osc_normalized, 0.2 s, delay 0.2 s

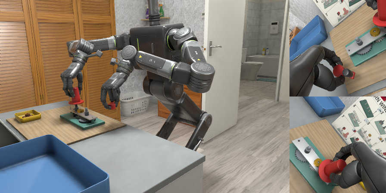R 536 -7 132, 0 0 -100, 94 34 0, 28, tips 15 25 124, 24 68 125, 7 68 125, -10 43 56, -22 42 51. L 466 174 96, 0 0 -100, -100 -4 0, 23, tips 14 -28 124, 24 -65 125, 5 -66 125, -10 -42 56, -22 -41 51. Base. Camera 996 966 361, -65 -72 -24, -74 68 -3

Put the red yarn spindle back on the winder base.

[0.000, 0.002, -0.031, 0.000, 0.000, 0.000, 0.73, 0.000, 0.000, 0.000, 0.000, 0.000, 0.000, 0.000, 0.000, 0.000, 0.000, 0.000, 0.000, 0.000, 0.000, 0.000, 0.000, 0.000, 0.000, 0.000, 0.000, 0.000, 0.83, 0.000, 0.000, 0.000, 0.000, 0.000, 0.000, 0.000, 0.000, 0.000, 0.000, 0.000, 0.000, 0.000, 0.000, 0.000, 0.000, 0.000, 0.000]
